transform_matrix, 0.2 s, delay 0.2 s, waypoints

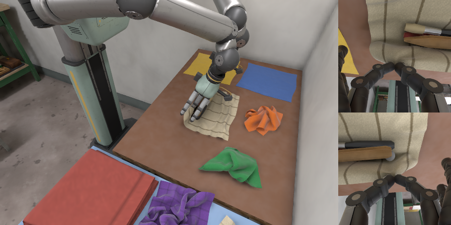R 538 -76 892, -37 -1 -93, 1 -100 1, 0, tips 0 -9 145, 23 78 145, 0 7 147, -23 77 145. L 535 101 891, -36 1 -93, 0 -100 -1, 0, tips 0 9 145, 23 -78 145, 0 -7 147, -23 -87 141. Base. Camera 725 -655 1429, -34 63 -70, 89 45 -2
right matrix: 0.929 0.006 -0.370 0.538 0.002 -1.000 -0.011 -0.076 -0.370 0.010 -0.929 0.892; gripper: 0.000; thumb: 0.000 -0.009 0.145; index: 0.023 0.078 0.145; middle: 0.000 0.007 0.147; ring: -0.023 0.077 0.145
left matrix: 0.932 0.003 -0.363 0.535 0.007 -1.000 0.011 0.101 -0.363 -0.012 -0.932 0.891; gripper: 0.000; thumb: 0.000 0.009 0.145; index: 0.023 -0.078 0.145; middle: 0.000 -0.007 0.147; ring: -0.023 -0.087 0.141
base: 0.000 0.000 0.000

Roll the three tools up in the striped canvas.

right matrix: 0.929 0.006 -0.371 0.520 0.002 -1.000 -0.011 -0.074 -0.371 0.009 -0.929 0.892; thumb: 0.000 0.007 0.137; middle: 0.000 -0.018 0.133
left matrix: 0.932 0.002 -0.364 0.519 0.007 -1.000 0.011 0.099 -0.364 -0.013 -0.931 0.891; thumb: 0.000 -0.008 0.137; middle: 0.000 0.019 0.133; ring: -0.023 -0.090 0.140
base: 0.013 0.000 0.000
